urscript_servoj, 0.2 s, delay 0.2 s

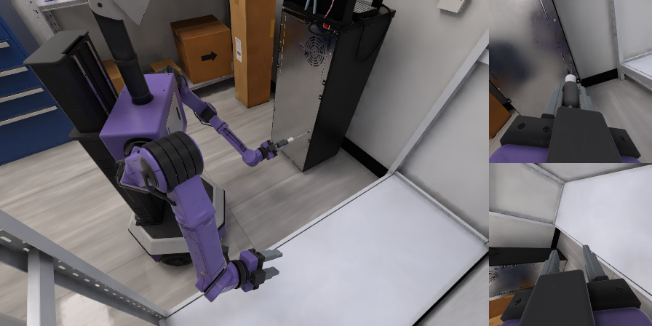R joints 145 25 -45 123 -100 76 57, 440 -444 582, 81 31 -50, -21 -64 -74, 47. L joints 24 25 116 72 -87 88 -121, 597 242 395, 89 46 0, 39 -77 -51, 29. Torso joints 386. Base. Camera 354 -671 1312, 2 65 -76, 100 -6 -3
servoj([2.5334, 0.4358, -0.7807, 2.1517, -1.7421, 1.3224, 0.9937]) # right
rq_move(128) # right
servoj([0.4142, 0.4319, 2.0282, 1.2583, -1.5255, 1.5385, -2.1086]) # left
rq_move(176) # left
set_torso([0.386])
set_base([0.000, 0.000, 0.0000])

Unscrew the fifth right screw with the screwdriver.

servoj([0.4129, 0.4238, 2.0399, 1.2418, -1.5347, 1.5260, -2.1588]) # left
rq_move(202) # left
set_base([0.000, 0.000, 0.0001])
